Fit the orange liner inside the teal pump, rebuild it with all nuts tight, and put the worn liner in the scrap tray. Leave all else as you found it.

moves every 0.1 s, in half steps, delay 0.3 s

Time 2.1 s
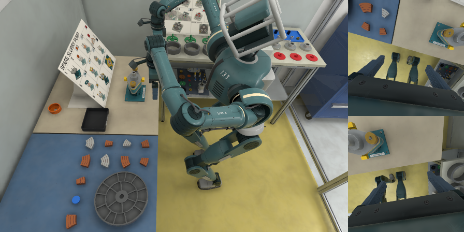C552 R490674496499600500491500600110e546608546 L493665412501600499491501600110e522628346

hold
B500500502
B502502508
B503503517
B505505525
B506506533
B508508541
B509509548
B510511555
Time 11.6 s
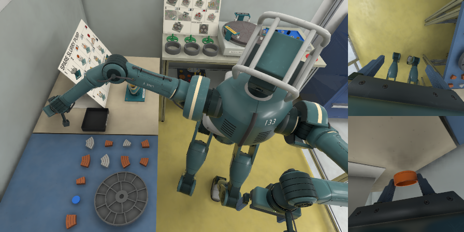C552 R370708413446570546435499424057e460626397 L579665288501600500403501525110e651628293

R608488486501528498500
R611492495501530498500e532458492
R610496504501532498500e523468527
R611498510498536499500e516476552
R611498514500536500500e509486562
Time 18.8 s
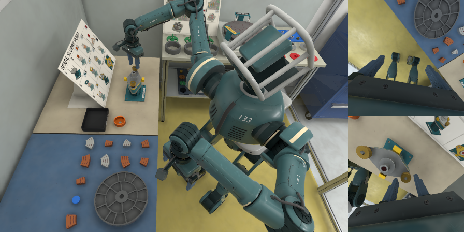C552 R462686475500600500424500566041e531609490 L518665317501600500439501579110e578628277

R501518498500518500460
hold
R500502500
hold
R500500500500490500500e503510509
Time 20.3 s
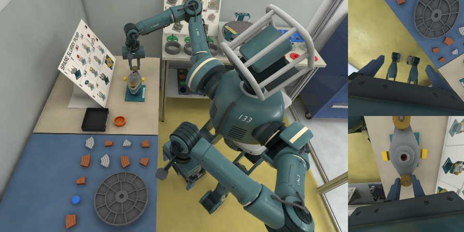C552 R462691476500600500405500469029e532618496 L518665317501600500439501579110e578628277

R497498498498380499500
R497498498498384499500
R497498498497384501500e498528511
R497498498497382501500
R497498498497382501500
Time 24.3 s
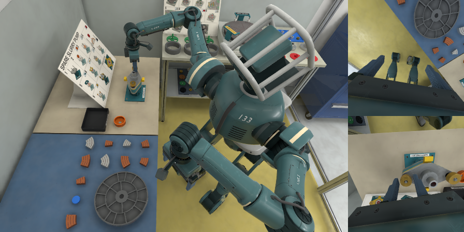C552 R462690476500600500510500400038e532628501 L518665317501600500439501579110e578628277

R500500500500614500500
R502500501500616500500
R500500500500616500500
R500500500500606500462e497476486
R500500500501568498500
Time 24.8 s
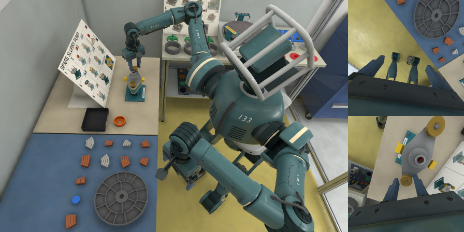C552 R462690476500600500417500444038e532621498 L518665317501600500439501579110e578628277

hold
R502500501500504500500
R502500501500492500500
R502500501500450500500
R502500501500404500500
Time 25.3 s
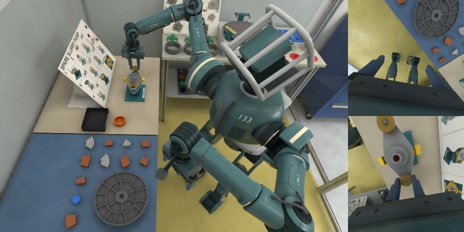C552 R462690476500600500400500503029e532616495 L517665317501600500439501579110e578628277

R502500501500382500500
R502500501500380500500e502536518
R500500500500380500500
R500500500498378499500
R500500500498380499500
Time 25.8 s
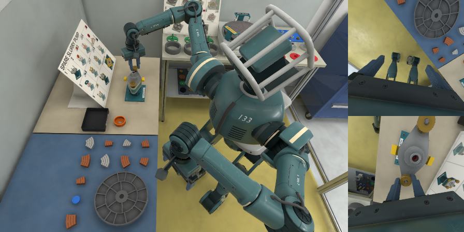C552 R462690476500600500421500439029e532620498 L517665317501600500439501579110e578628277

R500500500498380499500
R500500500497380501500e502528511
R500500500497380501500
R500498500498382499500
R500498500498380499500e497524508
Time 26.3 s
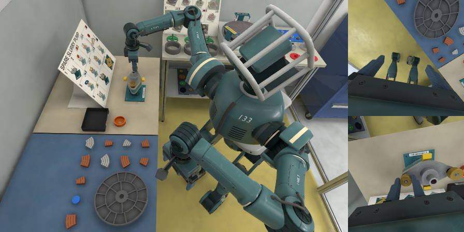C552 R462690476500600501522501402029e532627501 L518665317501600500439501579110e578628277

R500498500498380499500
R500498500498380499500
R500498500498380499500
R500498500499380497500e495520504
R500498500499380497500
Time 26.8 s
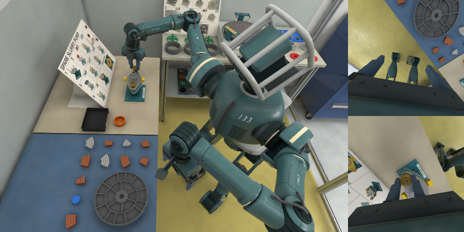C552 R462690476499600500597501477029e532634503 L518665317501600500439501579110e578628277

R500498500499380497500
R500498500501380498500e498514503
R500498500500378500500
R500498500501380498500
R500498500501390498500e496514502
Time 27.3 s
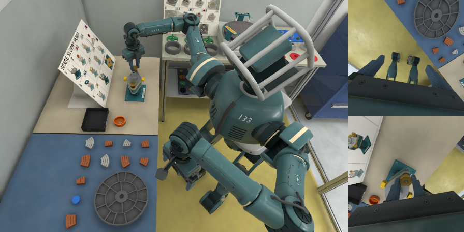C552 R462690476500600500563500578029e532638504 L518665317501600500439501579110e578628277

R500498500500430500500
R500498500500474500500
hold
hold
R500498500500500500510
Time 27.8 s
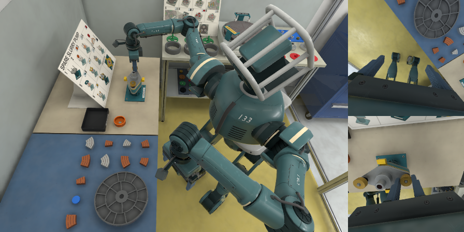C552 R462690476500600500481500598029e531641505 L518665317501600500439501579110e578628277

R500498500500500500509
hold
hold
R498500499500508500500
R500500500500550500500
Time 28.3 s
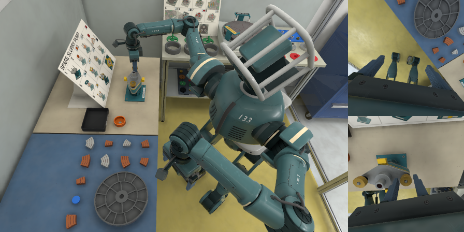C552 R462690476500600500480500598038e531641505 L518665317501600500439501579110e578628277

R500500500500596500500
R500500500500616500500e501490498
R500500500500620500500
R500500500500620500500
R500500500500620500500e499490497
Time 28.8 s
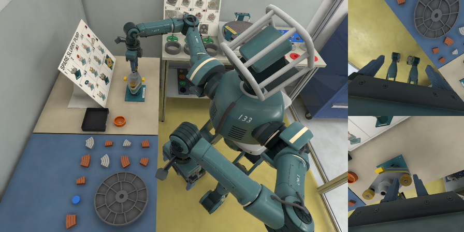C552 R462690476500600500527500596038e531640504 L518665317501600500439501579110e578628277

R500500500500620500500
R500500500500618500500
R502500501502620501500
R500500500502622501500
R500500500500622500500e501486496
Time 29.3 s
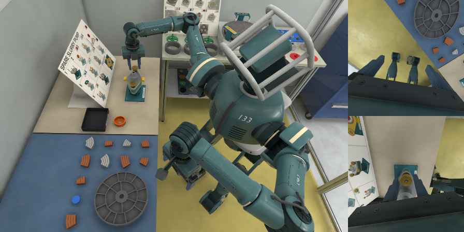C552 R462690476500600500598500517038e531637504 L518665317501600500439501579110e578628277

R500500500500620500500
R500500500500620500500
R500500500502620501500
R500502500502618501500e502482494
R500502500500620500500
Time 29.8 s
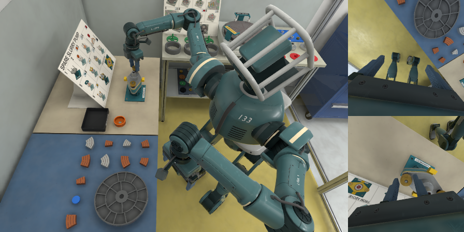C552 R462690476500600500558500418038e532631502 L518665317501600500439501579110e578628277

R502500501500620500500
R502498501500620500500
R501500498500620500500e501474488
R500500500503610499462
R500500500500570500500
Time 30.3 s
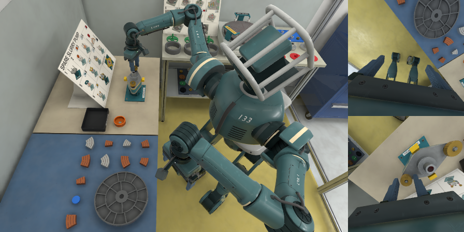C552 R462690476500600500451500413038e532625500 L518665317501600500439501579110e578628277

R500500500500526500500
hold
R502500501500492500500
R500500500500450500500
R500500500500404500500
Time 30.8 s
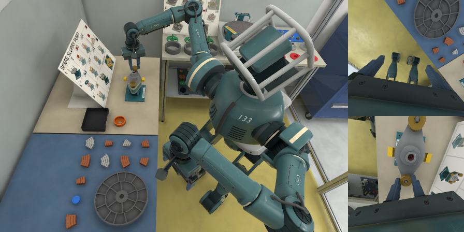C552 R462690476500600500408500460028e532620497 L518665317501600500439501579110e578628277

R500500500500382500500e501534517
R500500500498380499500
R500500500498380499500
R500500500500380500500
R500500500500380500500e501528510
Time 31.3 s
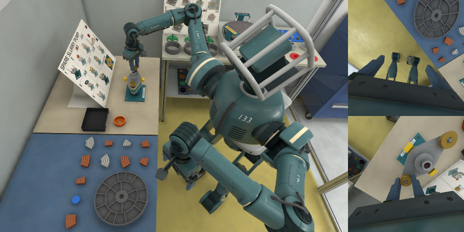C552 R462690476500600500456500410028e532624500 L518665317501600500439501579110e578628277

R500498500498380499500
R500498500498380499500
R500498500498380499500
R500498500498380499500e498522506
R500498500498380499500
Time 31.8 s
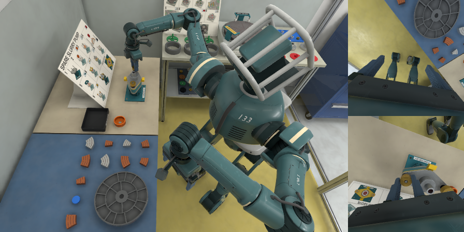C552 R462690476500600501562500421028e532631502 L518665317501600500439501579110e578628277

R500498500498380499500
R500498500498380499500
R500498500499380497500e495520504
R500498500499380497500
R500498500499380497500
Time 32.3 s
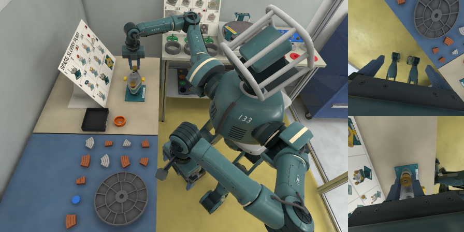C552 R462690476499600501598501522028e532635504 L518665317501600500439501579110e578628277

R500498500499380497500
R500498500500380500500e496516502
R500498500500388500500
R500498500500430500500
R500498500500474500500
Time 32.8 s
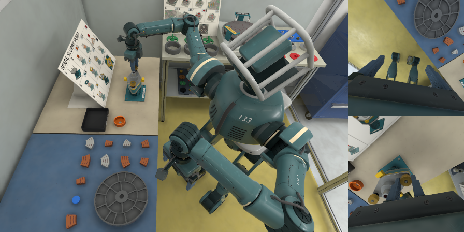C552 R462690476500600500523500597028e531639504 L518665317501600500439501579110e578628277

hold
hold
R500498500500500500510
hold
hold
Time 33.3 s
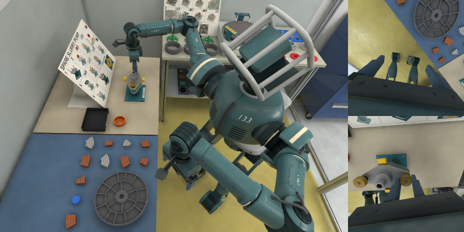C552 R462690476500600500480500598028e531641505 L518665317501600500439501579110e578628277

hold
R498500499500508500500
R500500500500550500500
R500500500500596500500e497494498
R500500500500616500500
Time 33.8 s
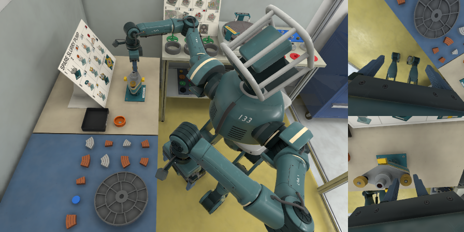C552 R462690476500600500481500598038e531641505 L518665317501600500439501579110e578628277

R500500500500620500500
R500500500500620500500
R500500500500620500500e501490498
R502500501502620501500
R500500500502620501500
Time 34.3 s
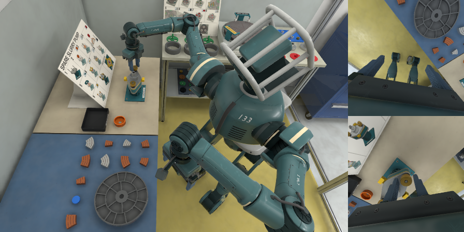C552 R462690476500600500566500575038e531639504 L518665317501600500439501579110e578628277

R500500500500622500500
R500500500500620500500e502486497
R500500500500620500500
R500500500500618500500
R500500500502620501500
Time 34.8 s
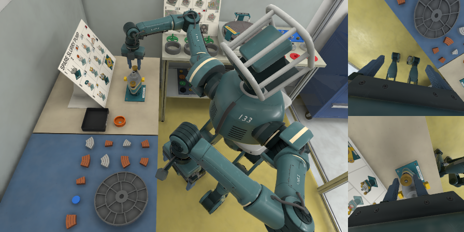C552 R462690476500600500596500472038e532634503 L518665317501600500439501579110e578628277

R500502500502620501500e503482495
R501502498500620500500
R502500501500620500500
R500498500502620501500
R500500500502620501500e501478491
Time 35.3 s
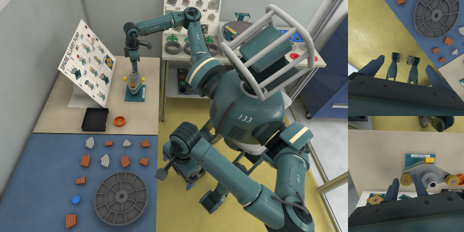C552 R462690476500600500517500401038e532629502 L518665317501600500439501579110e578628277

R500502500500620500500
R500500500500612500462
R502498501500570500500
R500500500500524500500
hold
